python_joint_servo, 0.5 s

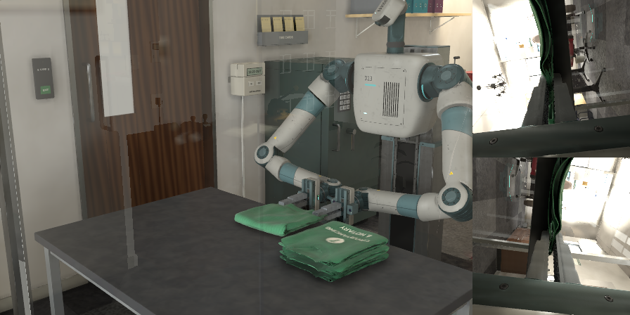R joints 35 28 -96 113 -58 -92 7, 561 -83 8, 100 0 0, 0 0 100, 8. L joints 35 26 -95 112 -58 -92 6, 562 67 7, 100 0 0, 0 0 -100, 9. Torso joints 667. Base. Camera 1861 1146 610, -64 -73 -23, -75 67 -2
right.servo_j([0.617, 0.496, -1.682, 1.976, -1.008, -1.600, 0.129])
right.gripper.move(0.008)
left.servo_j([0.604, 0.456, -1.662, 1.954, -1.007, -1.599, 0.107])
left.gripper.move(0.009)
torso.move(0.667)
base.move(0.000, 0.000, 0.000)

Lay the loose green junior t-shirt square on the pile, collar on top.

right.servo_j([0.650, 0.513, -1.643, 2.103, -0.861, -1.627, 0.030])
left.servo_j([0.627, 0.470, -1.619, 2.073, -0.877, -1.622, 0.004])
left.gripper.move(0.008)
